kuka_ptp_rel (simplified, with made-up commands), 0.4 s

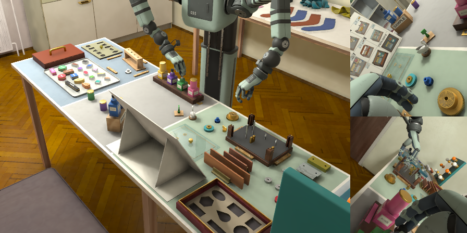R joints 113 10 27 122 -25 21 -69, 372 59 108, -2 32 -95, 43 86 28, 7, tips 13 29 104, 21 47 105, 5 51 105, -8 35 49. L joints 141 42 -33 105 -33 -15 -77, 420 413 112, -1 0 -100, -81 59 1, 25, tips 13 -20 104, 20 -59 106, 5 -58 105, -8 -34 55. Torso joints 743. Base. Camera 1724 953 942, -68 -47 -56, -57 82 0

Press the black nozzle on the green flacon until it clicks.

R: PTP_REL {A1 0.93, A2 0.18, A3 0.13, A4 0.46, A5 0.31, A6 -0.24, A7 0.55}
R: GRIP(0.0)
L: GRIP(25.0)
